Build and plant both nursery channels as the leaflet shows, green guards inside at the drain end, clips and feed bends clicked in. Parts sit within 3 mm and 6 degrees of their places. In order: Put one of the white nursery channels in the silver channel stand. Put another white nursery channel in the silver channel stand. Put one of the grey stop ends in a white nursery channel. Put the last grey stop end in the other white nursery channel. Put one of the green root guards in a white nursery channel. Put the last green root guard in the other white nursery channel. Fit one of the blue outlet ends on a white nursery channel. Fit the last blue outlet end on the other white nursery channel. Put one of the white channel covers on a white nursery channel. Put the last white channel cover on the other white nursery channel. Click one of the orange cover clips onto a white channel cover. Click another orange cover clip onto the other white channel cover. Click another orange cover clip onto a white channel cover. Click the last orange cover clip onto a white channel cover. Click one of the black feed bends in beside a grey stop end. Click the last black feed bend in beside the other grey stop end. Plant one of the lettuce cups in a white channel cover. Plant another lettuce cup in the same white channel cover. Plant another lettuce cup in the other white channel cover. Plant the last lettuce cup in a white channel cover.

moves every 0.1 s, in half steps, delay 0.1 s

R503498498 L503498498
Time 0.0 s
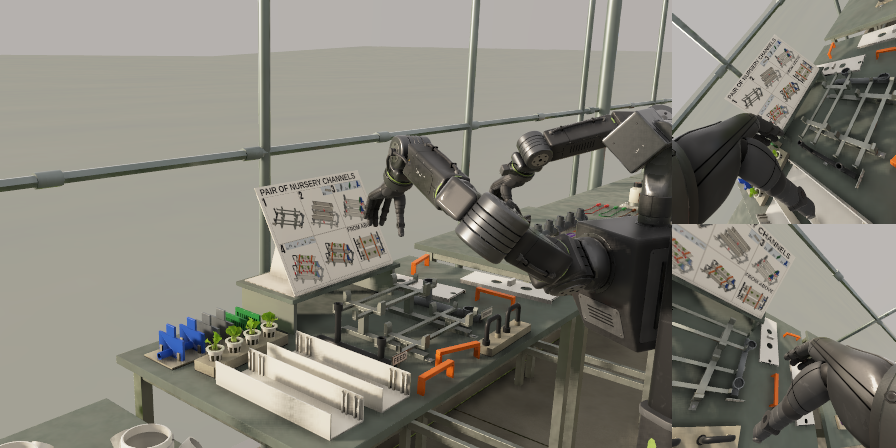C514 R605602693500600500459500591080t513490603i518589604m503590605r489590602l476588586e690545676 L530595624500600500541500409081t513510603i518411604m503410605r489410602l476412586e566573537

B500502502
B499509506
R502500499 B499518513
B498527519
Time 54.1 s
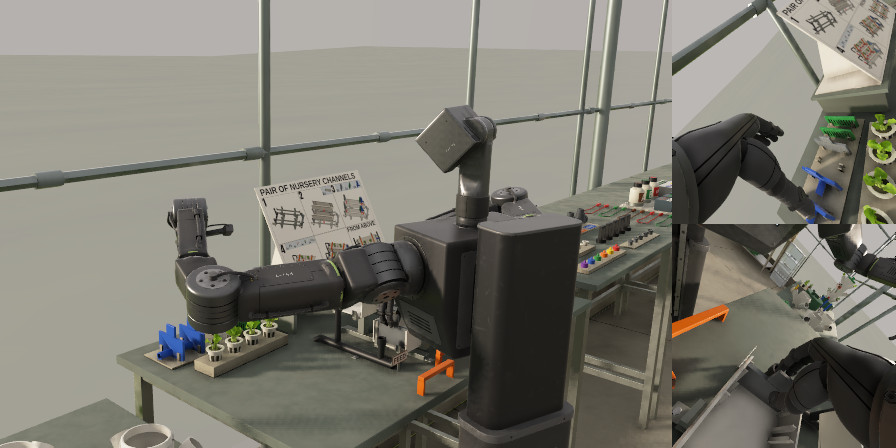C514 R536658647499600497434497425019t512523605i520556605m505556605r492534555l482533549e614600701 L423626640500599515523514404081t513510603i518411604m503410605r489410602l476412586e449609542

L520484526497508506500e488492528
hold
L507494505
hold
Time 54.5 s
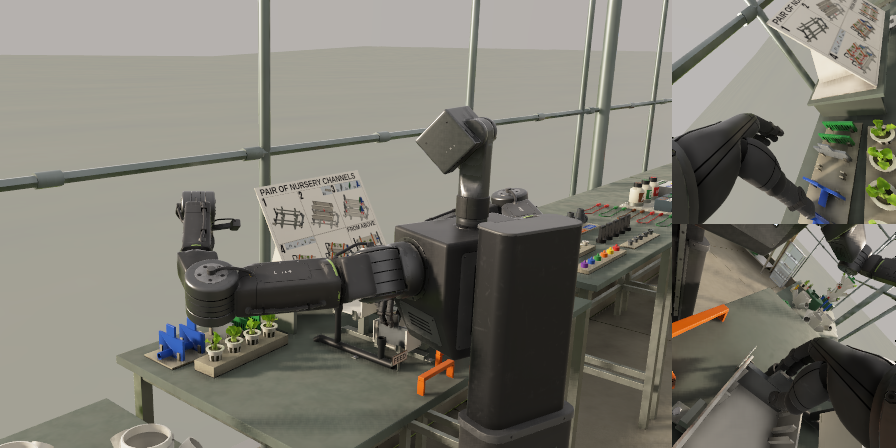C514 R536658647499600497434497425019t512523605i520556605m505556605r492534555l482533549e614600701 L426625644498599513519513403081t513510603i518411604m503410605r489410602l476412586e447608547

L503496501
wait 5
L504498500
hold
hold
hold
hold
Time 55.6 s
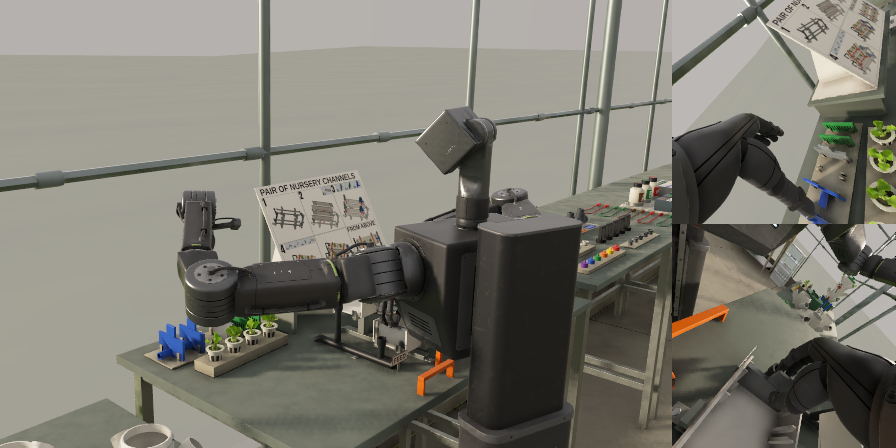C514 R536658647499600497434497425019t512523605i520556605m505556605r492534555l482533549e614600701 L426624644498599513519513403081t513510603i518411604m503410605r489410602l476412586e447608547

Lr500502500
Li501500500m501500500r500521501l501508504
Li502500500r501546487l503534504
Lm502500500r502549465l506552486
Lr502531455l505542464
Ll503519464
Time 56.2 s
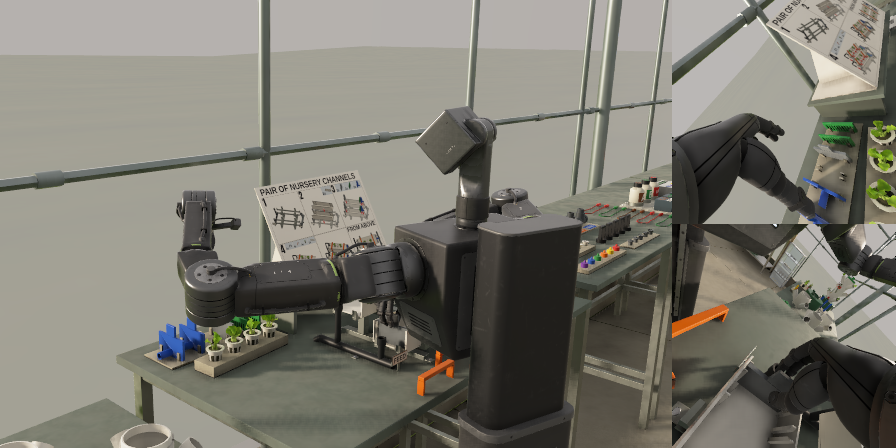C514 R536658647499600497434497425019t512523605i520556605m505556605r492534555l482533549e614600701 L426624644498599513519513403081t513510603i519411604m505410605r490456588l479449589e447608547

hold
Lr500500496
R502494499 L503502505500502500500t500497501i500506501m500503500l500500496
R503474498 L506512527500510500500t500491501i500512501m500509500
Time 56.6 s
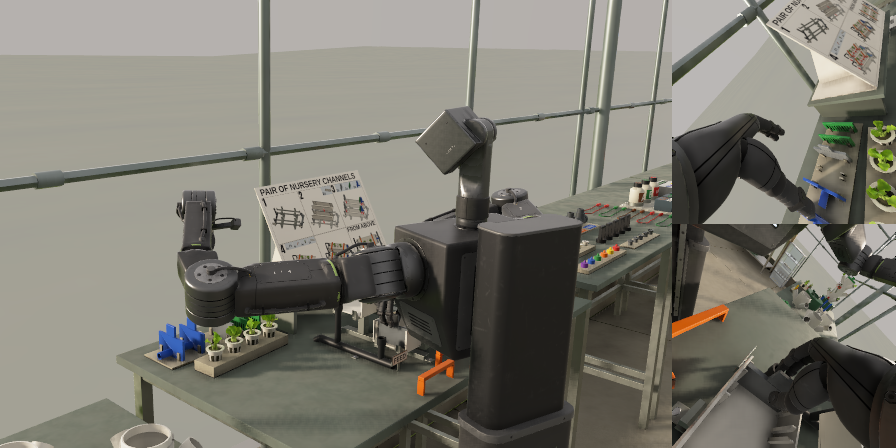C514 R536658647499600497434497425019t512523605i520556605m505556605r492534555l482533549e614600701 L426624644498599513519513403081t513511603i520411604m506411605r492466556l482468553e447608548

R503448501 L509526551497522499500t500489501i500514501m500512500
R506418506498502501500 L512536569494540501500t500488500i500512500m500512500
R512398516498508501500e534452492 L513542578491556501500t500489500i500511500m500512500
R526384541498522501500e568448486 L514546580489568502500t500488500i500511500m500512500e491528616
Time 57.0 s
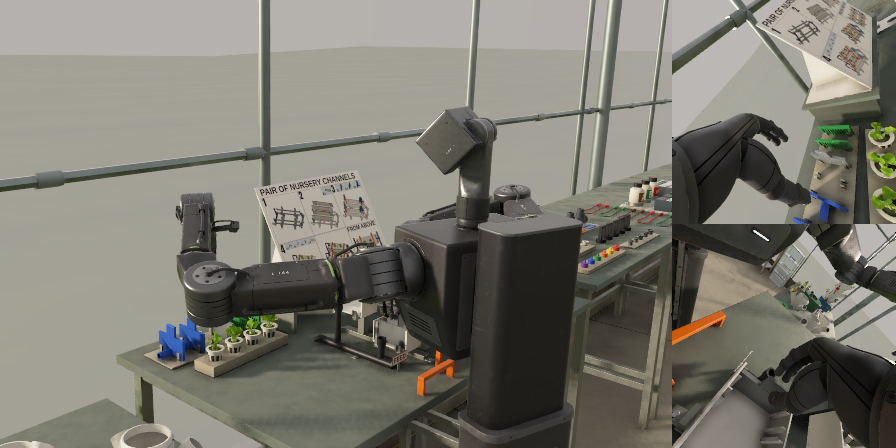C514 R536651647499600497434497425019t512523605i520556605m505556605r492534555l482533549e615597700 L427628651499599512508512401062t513499605i520426606m505423605r492466555l482468550e445611555

R542382568499536503500e602454476 L514552575490572503500t500487500i500511500m500512500e498512617
R559400598498552504500e630474466 L515560565491572505500t500488500m500512500e502500610
R571422618498564504500 L512566553491570505500t500490500i500506500m500505500e508496602
R579450632498572504500 L509570536492564507500t500497500m500505500e509492587
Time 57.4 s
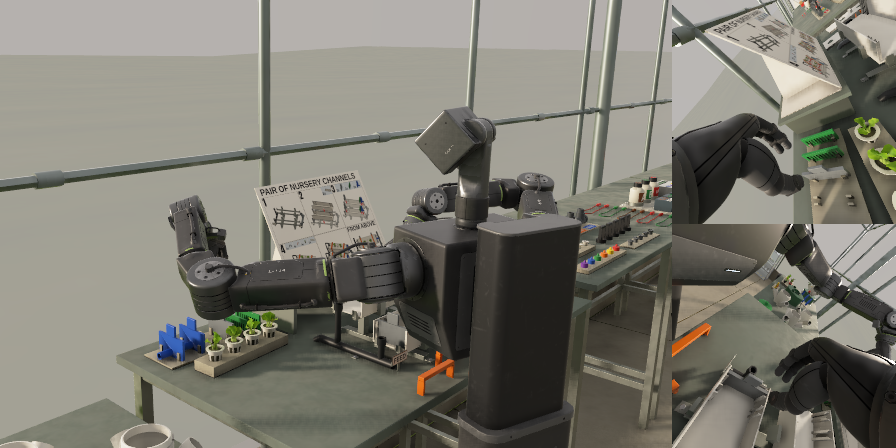C514 R542631659496600496419494441019t512523605i520556605m505556605r492534555l482533549e636590695 L429639665502600505463505407030t513483605i520440606m505440605r492466555l482468550e445614578

R580468638498574504500 L505570525494554506500t500497500m500503500e512492572
R582484642498574504500 L503570512496538505500t500492498i500506499m500506499r500500499e509494551
R582492642500574504500 L501566506498524504500t500498500i500501500m500501500r500501500e507500533
R583498644502574503500 L501552502499512503500r500500501e505502516
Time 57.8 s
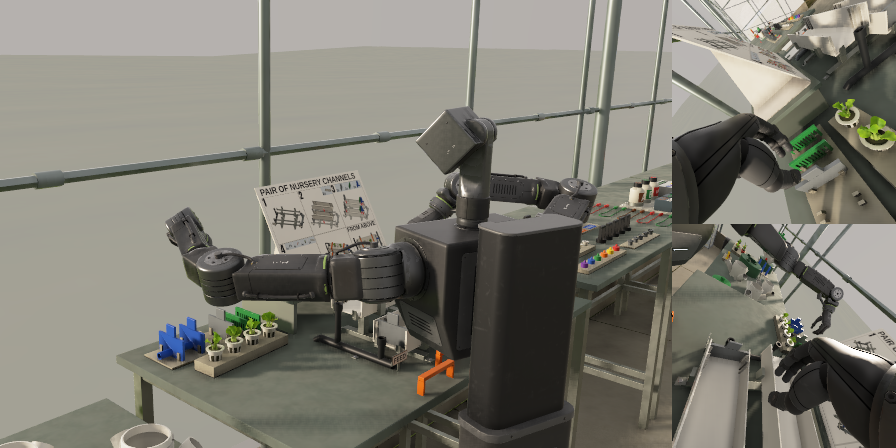C514 R554625679492600497404491475019t512523605i520556605m505556605r492534555l482533549e653593687 L429649669501600501439501421021t513478604i520444605m505444605r492466555l482468550e446613587

R583498644502574503500 L502534499r500500501e502506511
R582498645502574503500 L501518497e500500504
R581500643502574503500 Le500502504
R580500641504572502500
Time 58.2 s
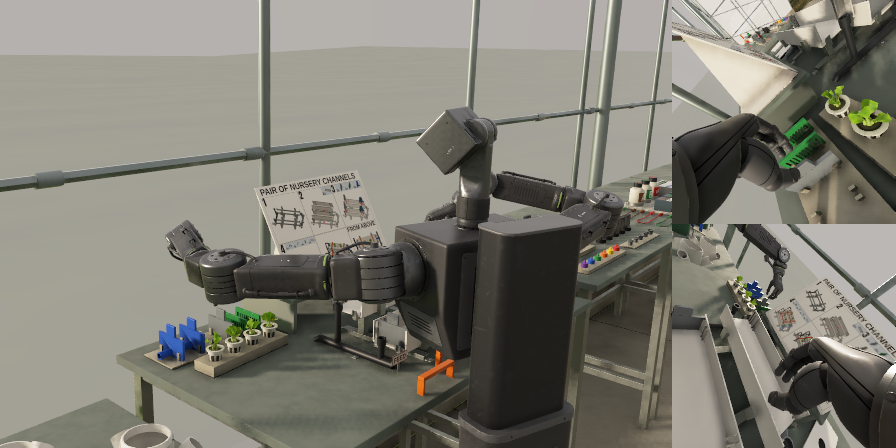C514 R567625703489599500402489517019t512523605i520556605m505556605r492534555l482533549e665598678 L429657670500600500435500424021t513478605i520444606m505443605r492466556l482468550e446613588

R579500637504568502500
R573500626503556501500
R565500612503542501500
R553500592504526500500
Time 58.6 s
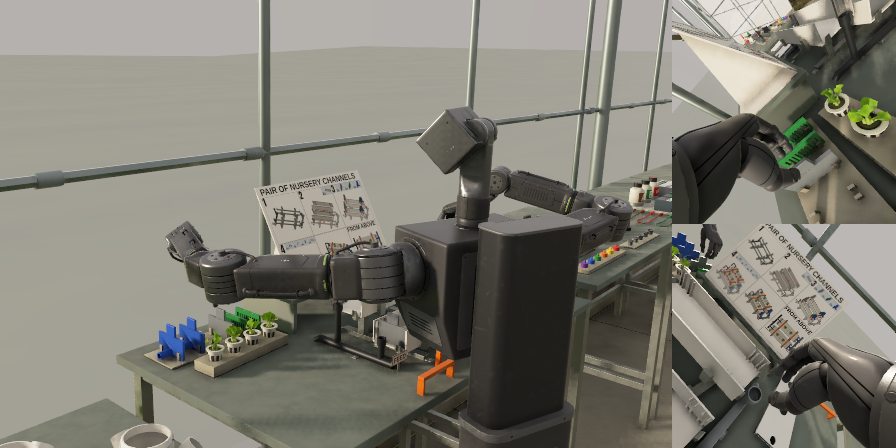C514 R580624727488599505416487552019t512523605i520556605m505556605r492534555l482533549e668600675 L429657670500600500435500424021t513478605i520444606m505443605r492466556l482468550e446614588

R542500573503514498500
R529500550
R519500533502504499500
hold
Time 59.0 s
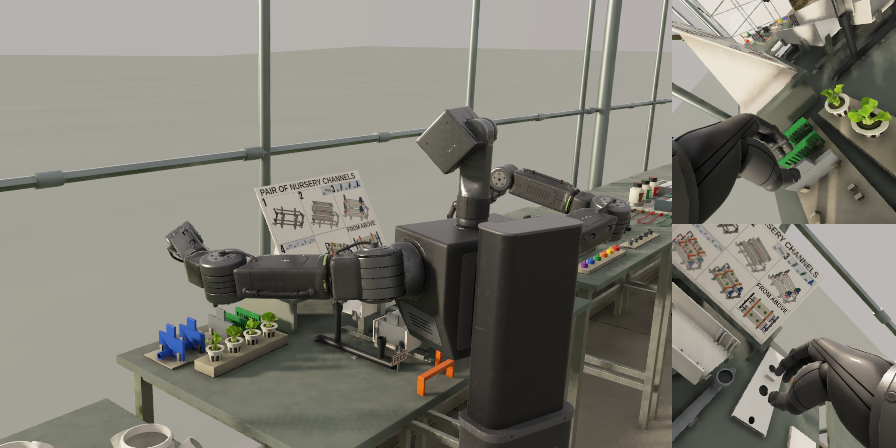C514 R588624740489599508422486562019t512523605i520556605m505556605r492534555l482533549e667600676 L429657670500600500435500424021t513478605i520444606m505443605r492466556l482468550e446614588

R506500506
hold
hold
hold
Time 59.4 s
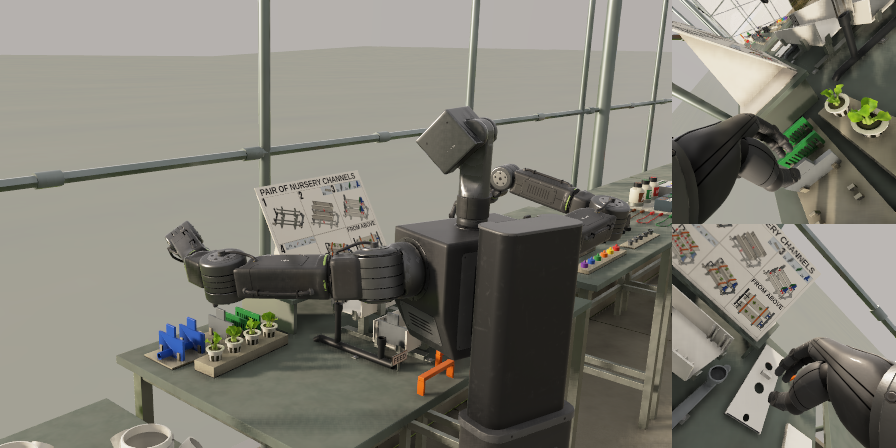C514 R589625743489599508423486562019t512523605i520556605m505556605r492534555l482533549e667600676 L429657669500600500435500424021t513478605i520444606m505443605r492466556l482468550e446613588

hold
hold
R498498497
R497498495 L499500498
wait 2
L501498497
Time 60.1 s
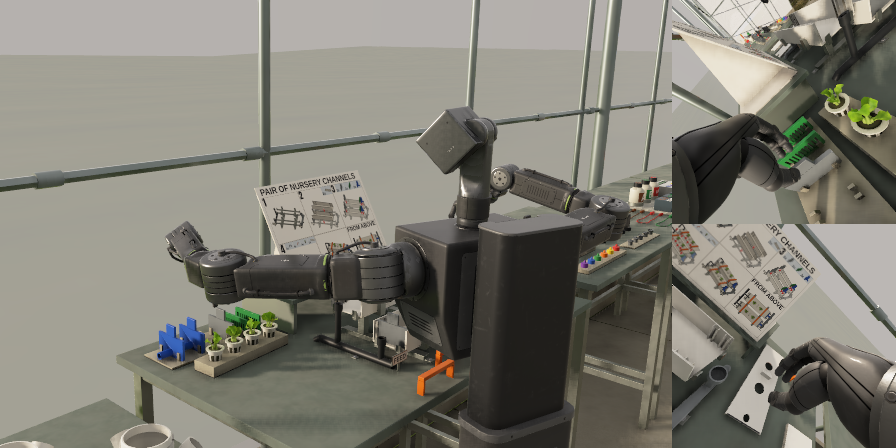C514 R589625743489599508423486562019t512523605i520556605m505556605r492534555l482533549e667600677 L429657670500600500435500424021t513478605i520444606m505443605r492466556l482468550e446614588

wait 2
L501524497
L500548496
L500556496
L500544496
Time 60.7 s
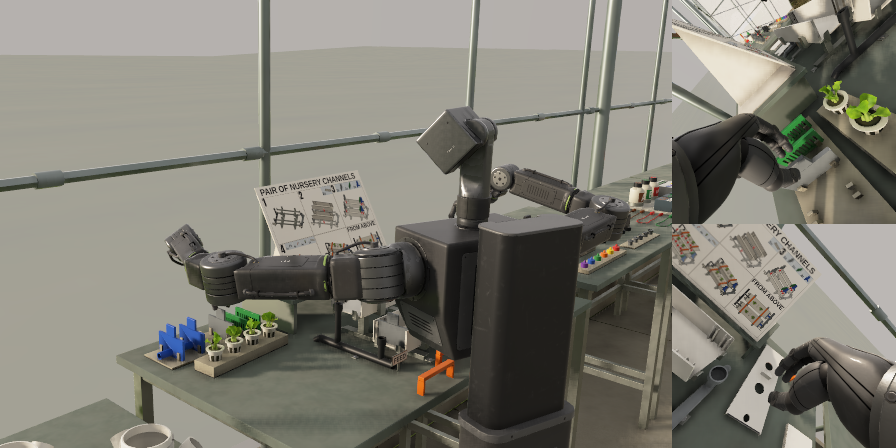C514 R589624742489599509423486562019t512523605i520556605m505556605r492534555l482533549e667600677 L429660669500600500435500424021t513478605i520444606m505443605r492466556l482468550e447615588

L501524497
hold
hold
hold
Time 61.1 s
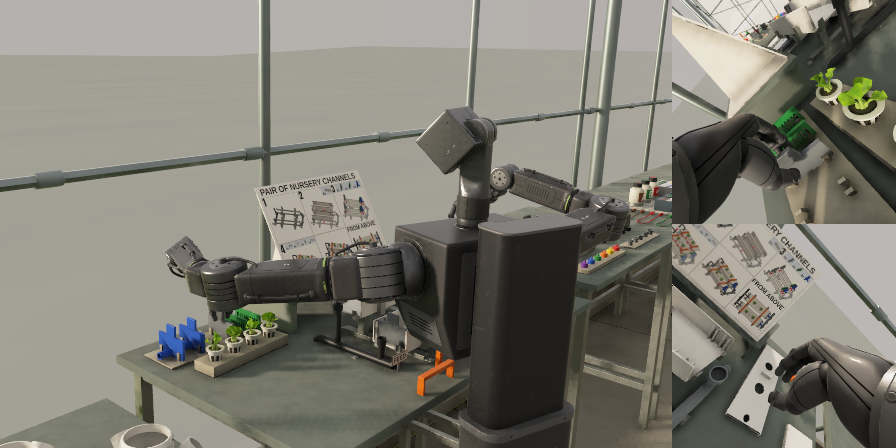C514 R589625743489599508423486562019t512523605i520556605m505556605r492534555l482533549e667600677 L429666669500600500435500424021t513478605i520444606m505443605r492466556l482468550e447618589

Lt500496500i500504500m500503500
Lt500494500i500506500m500505500
Lt500494500i500506500m500505500
Lt500495500i500506500m500505500
Lt500495500i500506500m500505500
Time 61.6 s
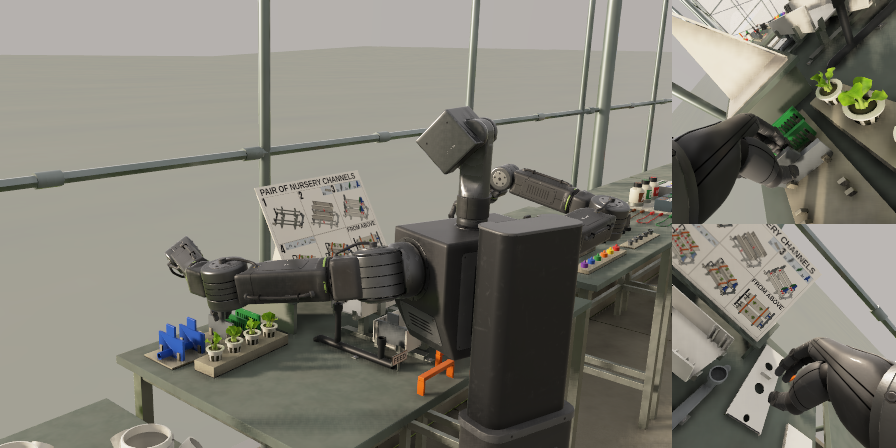C514 R589625743489599508423486562019t512523605i520556605m505556605r492534555l482533549e667600677 L429666669500600500435500424010t513472605i520450606m505448605r492466556l482468550e447618589

Lt500495500i500507500m500505500
Lt500495500i500506500m500506500
Lt500500499i500502499m500506500
Lt500494498i499505498m500502499
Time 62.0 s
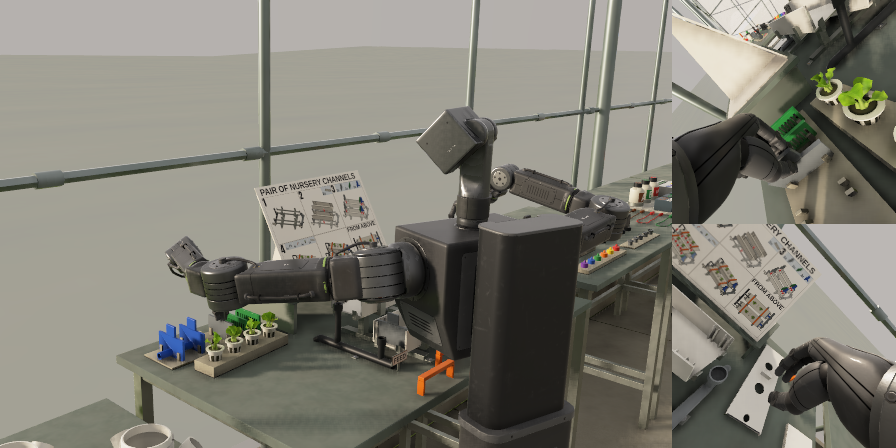C514 R589625743489599508423486562019t512523605i520556605m505556605r492534555l482533549e667600677 L429666669500600500435500424003t513470605i520454607m506453606r492466556l482468550e447618589

Lt501487496i498507498m499502498r500500498l500499499
Lt502481493i498509497m499504496l501500498
Lt502481493i497510496m499506496r500500497l501500498
Lt502483494i497511496l501500498
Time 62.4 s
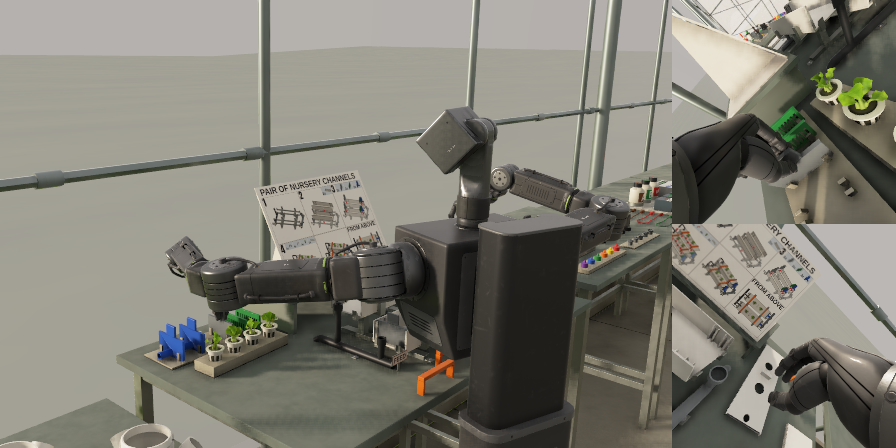C514 R589625743489599508423486562019t512523605i520556605m505556605r492534555l482533549e667600677 L429666669500600500435500424001t513468605i520455606m505454605r492466554l482467549e447618589

Lr500500498l501500498
Lr500500498l500500498
hold
Lr500500498l500500498
hold
Lr500500498l500499498
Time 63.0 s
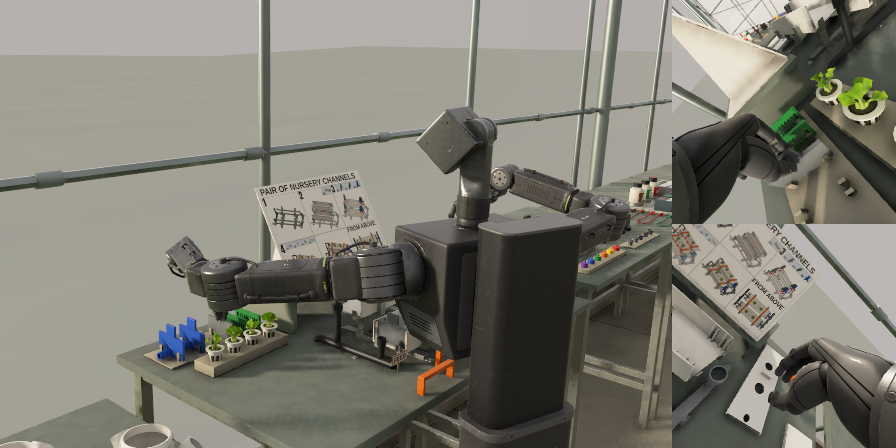C514 R589625743489599508423486562019t512523605i520556605m505556605r492534555l482533549e667600677 L429666669500600500435500424001t513468605i520455606m505454605r492467550l482467545e447618589

L501490497
L501472497
L503446498t501483493r500499499l500499499
L509422499e495464496
L530402499e493448483
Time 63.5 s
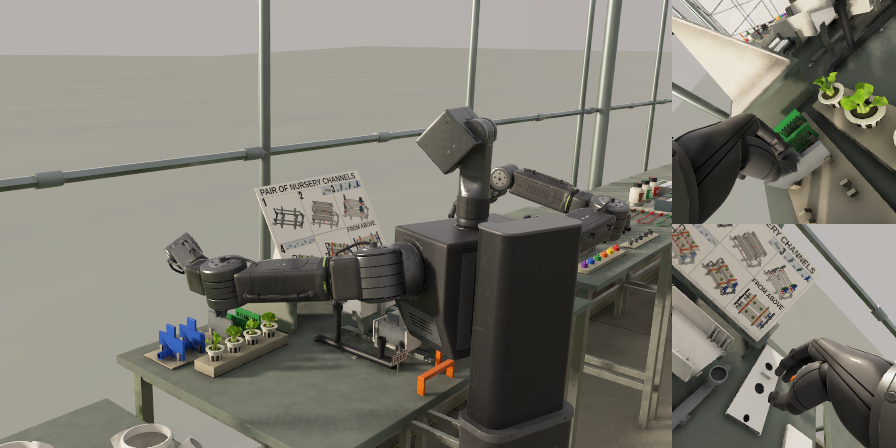C514 R589625743489599508423486562019t512523605i520556605m505556605r492534555l482533549e667600677 L429663669500600500435500424001t512468605i520455606m505454605r492466549l482466544e447616588

L561386497501500502500e489440469
L597384497502500503500t503483494r499499499
L627394496503500505500
L648412495503500505500
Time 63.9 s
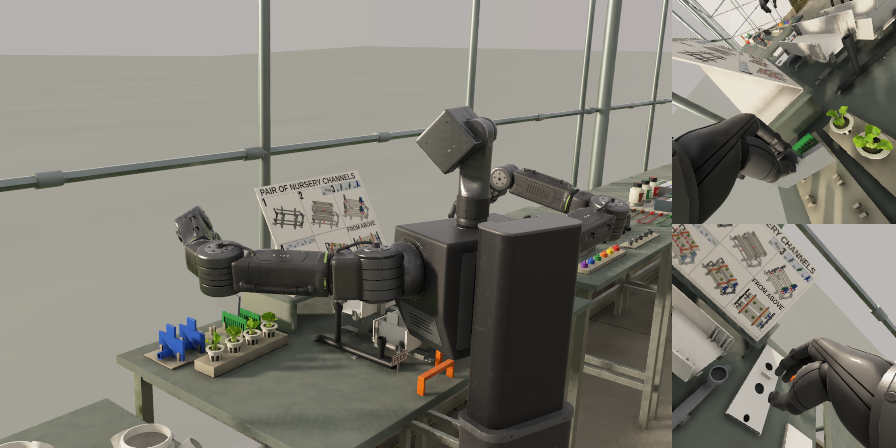C514 R589625742489599508423486562019t512523605i520556605m505556605r492534555l482533549e667600677 L437645669498600501435500424001t512468605i520455606m505453605r492465548l482465543e445607583

L659428495503500505500
L667442498502500503500e501470497
L672452497502500503500
L672458497504500502500
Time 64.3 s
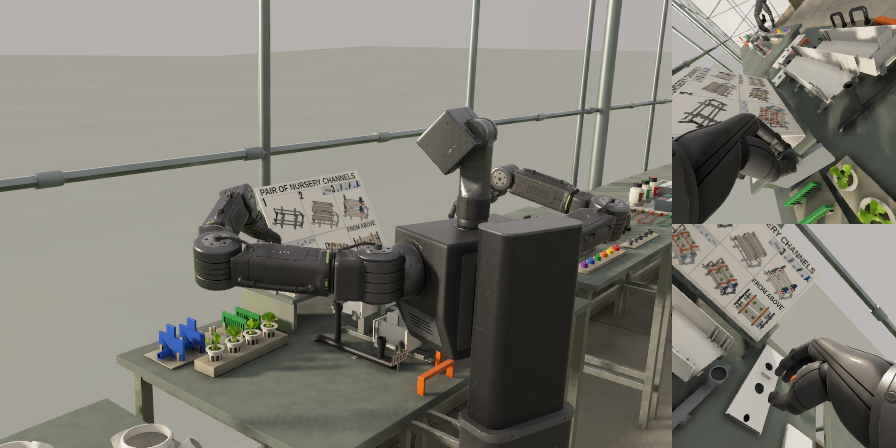C514 R589624742489599508423486562019t512523605i520556605m505556605r492534555l482533549e667600677 L462632669494600502435498424001t512468605i520455606m505453605r491465547l482465543e444602579

L674464496504500502500
L664470495504500502500
L650480496502500503500e518466563
L627494496e518472559
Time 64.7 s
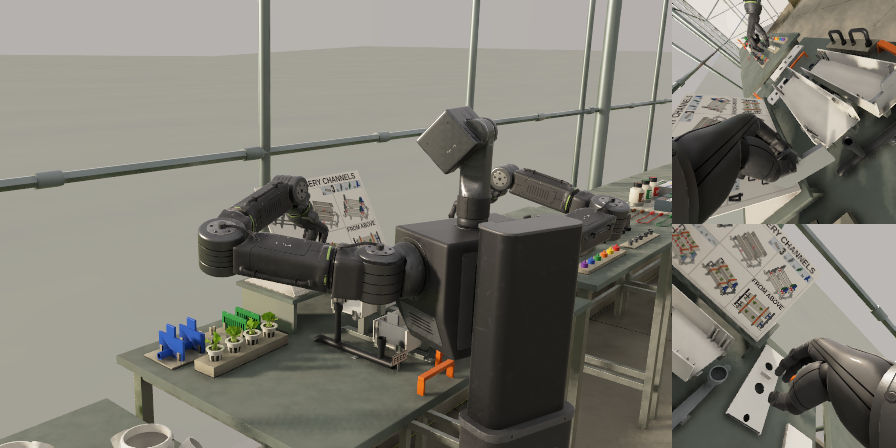C514 R589625743489599508423486562019t512523605i520556605m505556605r492534555l482533549e667600677 L491625669491600504436497424001t512468605i520455606m505453605r491465547l482465543e446597586

L600510497e519480553
L568520498e513498539
L537526497e507514524
L514520496e502518511
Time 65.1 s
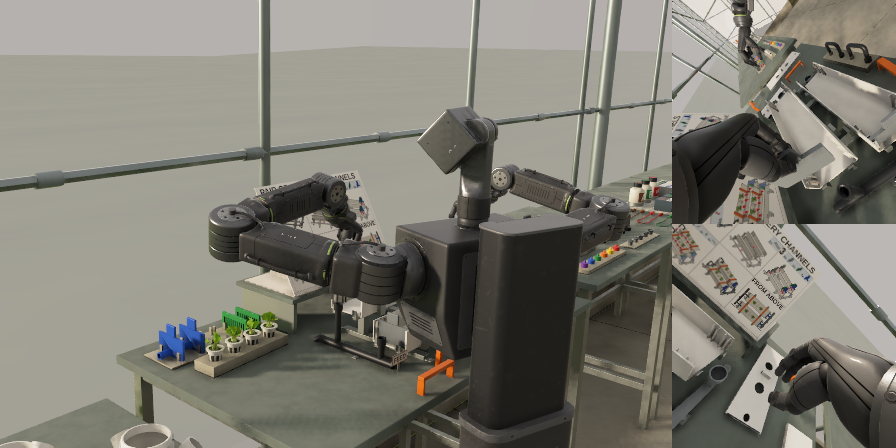C514 R589625743489599508423486562019t512523605i520556605m505556605r492534555l482533549e667600677 L509626669490599504436497424001t512468605i520455606m505453605r491465547l482465543e449593595

L502512496502500499500e500514504
Le498510501
hold
hold
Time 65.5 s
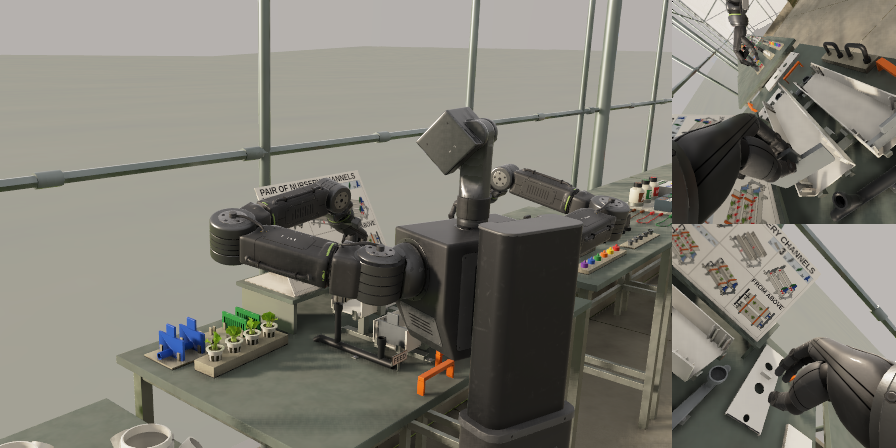C514 R589624743489599508423486562019t512523605i520556605m505556605r492534555l482533549e667600677 L511629669490599505436497424001t512468605i520455606m505453605r491465547l482465543e449595596

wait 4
L498498497
hold
hold
L497502495504490491500
L496504493505482485500
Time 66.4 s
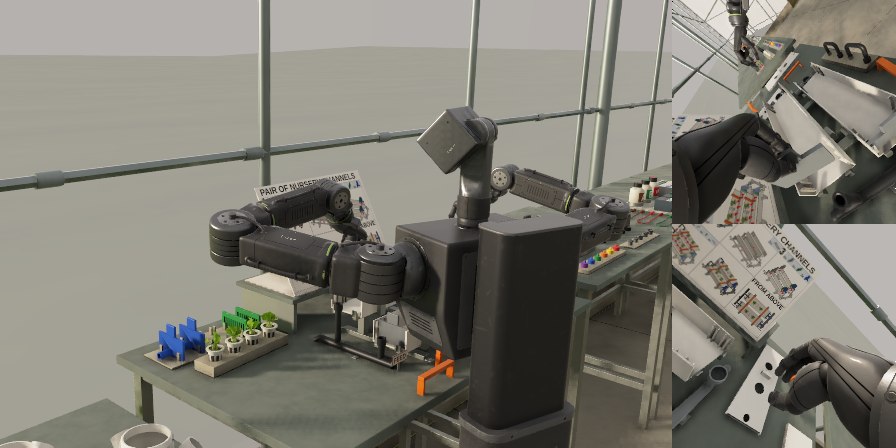C514 R589625743489599508423486562019t512523605i520556605m505556605r492534555l482533549e667600677 L511629669490599505436497424001t512468605i520455606m505453605r491465547l482465543e449596596

L496508493505484485500
L497510495
L498512497
L501514497
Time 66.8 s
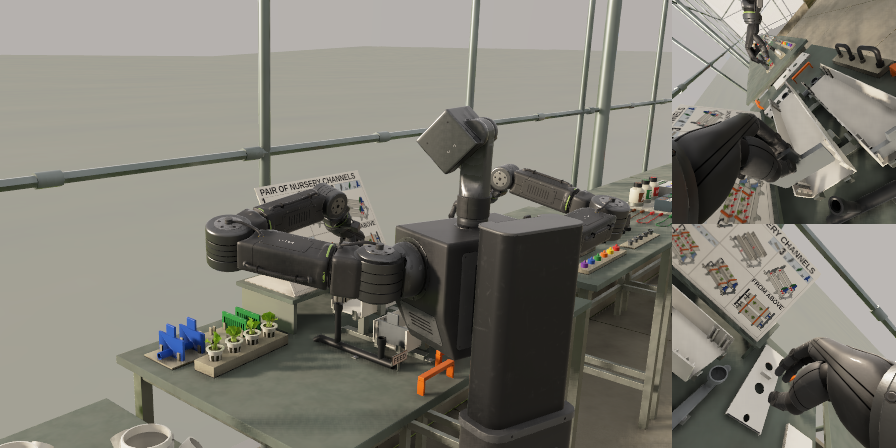C514 R589624742489599508423486562019t512523605i520556605m505556605r492534555l482533549e667600677 L510630668497600507442504419001t512468605i520455606m505453605r491465547l482465543e447598593

L501514497t504483493i498511495m500507497r500499499
L501512497
L501510495
L505508493
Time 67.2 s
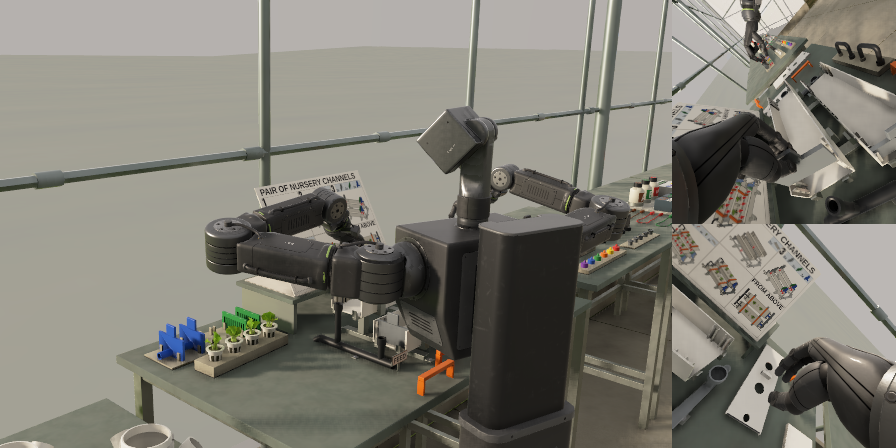C514 R589625743489599508423486562019t512523605i520556605m505556605r492534555l482533549e667600677 L510633668497600507442504419001t512468605i521456606m505453605r491464547l482465543e447599592

L501510495497498495500
R501498497 L499512498493498492500
L497512499493500492500
hold
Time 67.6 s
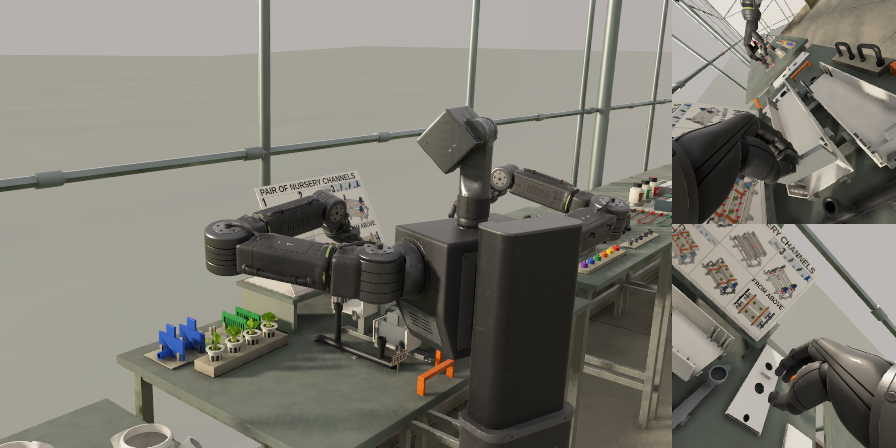C514 R589625743489599508423486562019t512523605i520556605m505556605r492534555l482533549e667600677 L511634668499600506443504418001t511468605i521457606m505453605r491464547l482465543e447600592

L501508495t506483494
L503506494499500498500
hold
hold
L503498494502500503500
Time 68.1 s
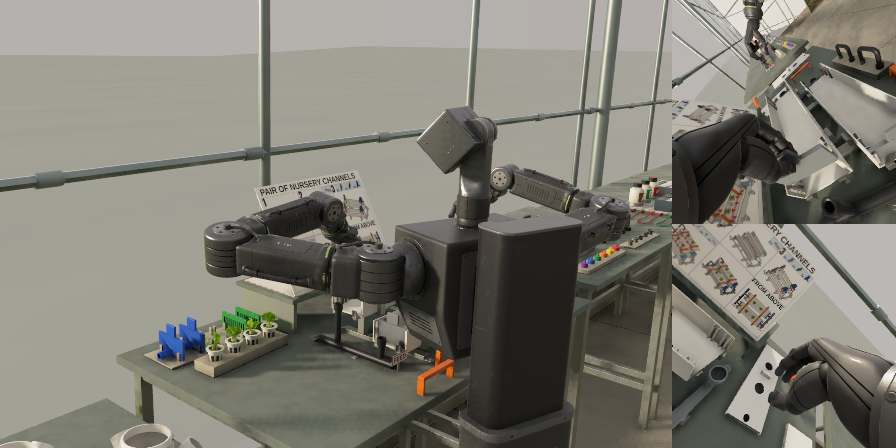C514 R589625743489599508423486562019t512523605i520556605m505556605r492534555l482533549e667600676 L510634668501600504443504418001t511468605i521457606m505453605r491464547l482465543e447601592

L503490494505500509500
L501480495
L501470497t506482493i496510496
L501464497503500501500
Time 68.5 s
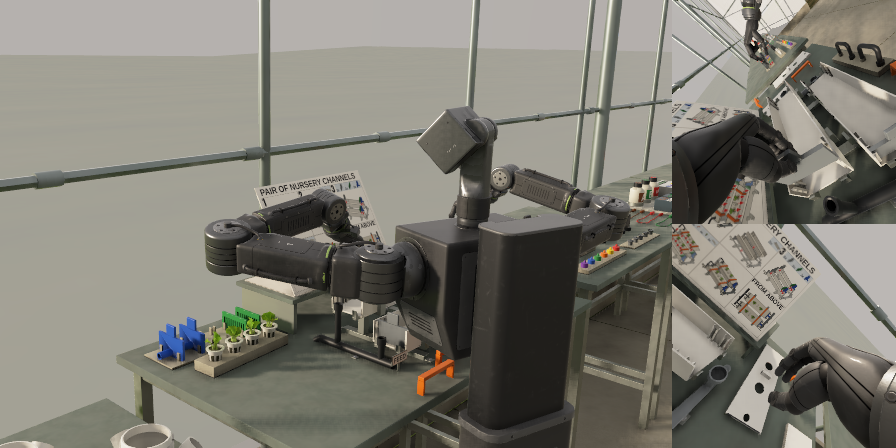C514 R589625743489599508423486562019t512523605i520556605m505556605r492534555l482533549e667600676 L510632668498600506443504418001t513469605i521456606m505453605r491464547l482465543e447600592

L499462498
L499474498
hold
L501494497
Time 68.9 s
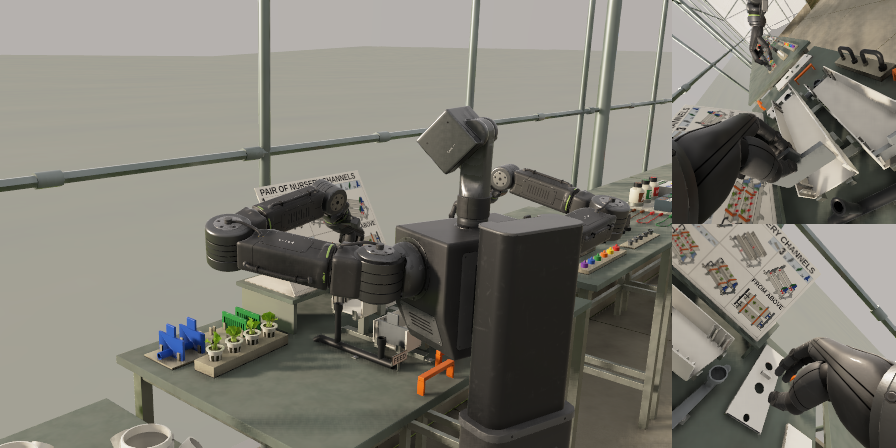C514 R589625743489599508423486562019t512523605i520556605m505556605r492534555l482533549e667600677 L510627668498600507443504418001t513468605i521455606m505454605r491464547l482465543e447597592

hold
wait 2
L494504501491502492500
L488508507483504482500e501510506
L487510510481504479500e502510508
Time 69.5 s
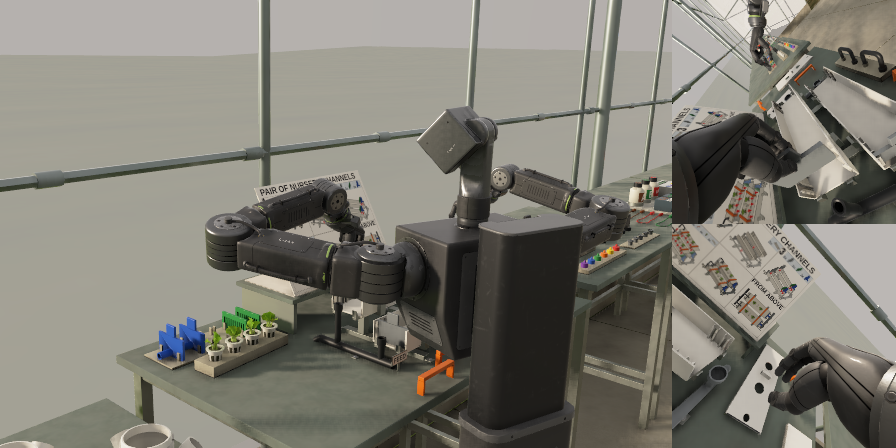C514 R589624743489599508423486562019t512523605i520556605m505556605r492534555l482533549e667600677 L510627668500600505442504418001t513468605i521455606m505454605r491464547l482465543e448598593

L490508506485504483500
L494504501492502491500
L499502498
hold
